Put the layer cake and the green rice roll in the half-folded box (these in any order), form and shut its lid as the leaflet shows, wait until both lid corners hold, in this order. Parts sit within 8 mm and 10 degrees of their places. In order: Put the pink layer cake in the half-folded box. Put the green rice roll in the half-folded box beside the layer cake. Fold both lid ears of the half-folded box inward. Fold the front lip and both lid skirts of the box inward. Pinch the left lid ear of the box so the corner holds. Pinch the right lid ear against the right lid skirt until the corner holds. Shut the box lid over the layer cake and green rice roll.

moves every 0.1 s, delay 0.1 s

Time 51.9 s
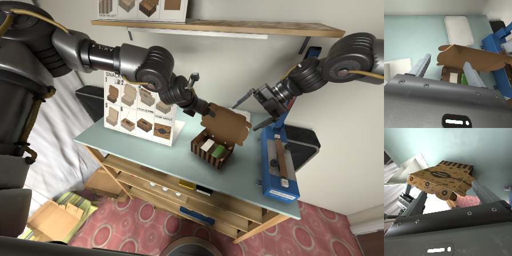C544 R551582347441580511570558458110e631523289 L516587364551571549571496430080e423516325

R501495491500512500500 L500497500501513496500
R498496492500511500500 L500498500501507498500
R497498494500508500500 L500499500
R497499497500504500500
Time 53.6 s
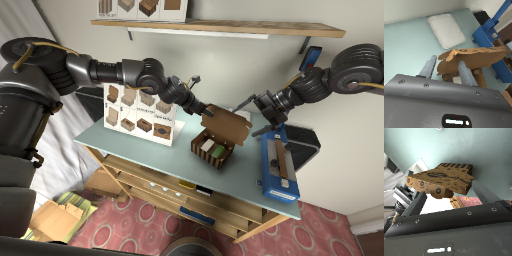C544 R550586344441579517565559452108e635526285 L520592369566567534551492415054e416529329

R497501500500499500500
hold
hold
hold
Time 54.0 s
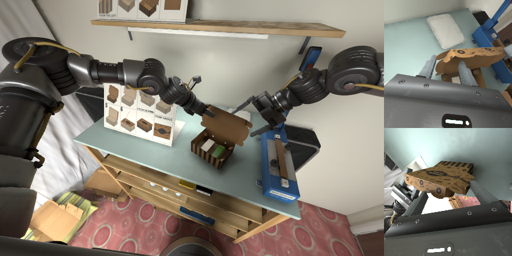C544 R549587343440579516566559454104e635526286 L521592369566567534552492415054e417529329

hold
hold
R499499501500500500495 L500499500498500501500
R498499501500500500490 L501497499497500502500
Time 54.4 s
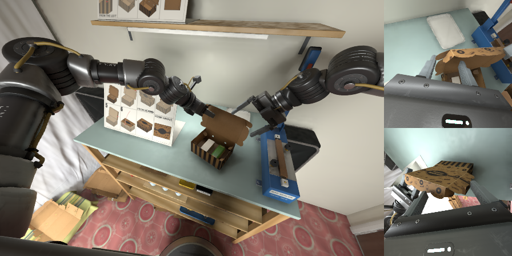C544 R549587344440579516566559454104e634527286 L521592369566567534552492415054e417529329

R498498501 L501495497498500502500
R498498501500501500494 L500495495
R497498501500503500500 L499494494500499501500
R497498500500503499496 L500494495500498501500
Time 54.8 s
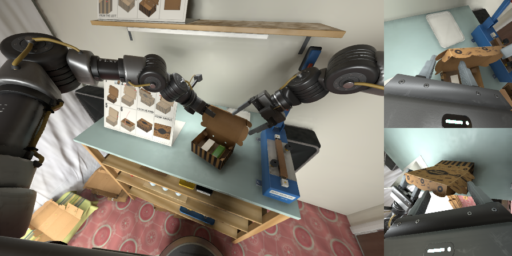C544 R549586344441579516566559453090e634526287 L521591368564570532552491415054e418527329

R497498500500503499500 L501496495500497501500
R498498500500503500496 L501497496501496501500
R498499500499503500500 L502497497501495501500e506491498
R498499500 L502497497501496501500
